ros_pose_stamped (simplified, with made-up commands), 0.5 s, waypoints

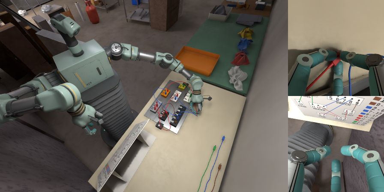R 437 -119 400, 0 0 -100, 0 -100 0, 23, tips 0 -19 146, 17 9 147, -17 10 147. L 590 532 11, 54 -33 -78, 67 -40 63, 10, tips 0 17 143, 11 -1 143, -11 -1 143. Base. Camera 806 -26 947, -53 28 -80, 58 81 -10
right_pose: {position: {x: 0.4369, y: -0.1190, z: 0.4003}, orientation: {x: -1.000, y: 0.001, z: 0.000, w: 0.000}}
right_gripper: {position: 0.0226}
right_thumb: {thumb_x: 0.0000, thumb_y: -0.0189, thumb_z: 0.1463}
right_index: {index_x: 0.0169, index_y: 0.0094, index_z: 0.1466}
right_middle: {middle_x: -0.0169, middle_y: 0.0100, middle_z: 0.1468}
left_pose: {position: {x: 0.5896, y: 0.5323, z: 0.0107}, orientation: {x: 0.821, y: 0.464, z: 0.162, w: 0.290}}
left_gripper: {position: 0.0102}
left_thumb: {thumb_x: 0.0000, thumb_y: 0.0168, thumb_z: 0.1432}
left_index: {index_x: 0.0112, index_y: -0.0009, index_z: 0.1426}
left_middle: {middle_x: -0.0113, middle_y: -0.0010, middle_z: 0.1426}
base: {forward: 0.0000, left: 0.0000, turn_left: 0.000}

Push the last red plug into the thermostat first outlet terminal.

right_pose: {position: {x: 0.4369, y: -0.1199, z: 0.4004}, orientation: {x: -1.000, y: 0.001, z: 0.002, w: 0.002}}
right_gripper: {position: 0.0227}
right_thumb: {thumb_x: 0.0000, thumb_y: -0.0190, thumb_z: 0.1463}
right_index: {index_x: 0.0170, index_y: 0.0094, index_z: 0.1465}
right_middle: {middle_x: -0.0166, middle_y: 0.0098, middle_z: 0.1467}
left_pose: {position: {x: 0.5884, y: 0.5307, z: 0.0127}, orientation: {x: 0.821, y: 0.464, z: 0.162, w: 0.290}}
left_gripper: {position: 0.0000}
left_thumb: {thumb_x: 0.0000, thumb_y: 0.0118, thumb_z: 0.1452}
left_index: {index_x: -0.0048, index_y: 0.0016, index_z: 0.1339}
left_middle: {middle_x: 0.0046, middle_y: 0.0029, middle_z: 0.1336}
base: {forward: -0.0001, left: 0.0000, turn_left: 0.000}
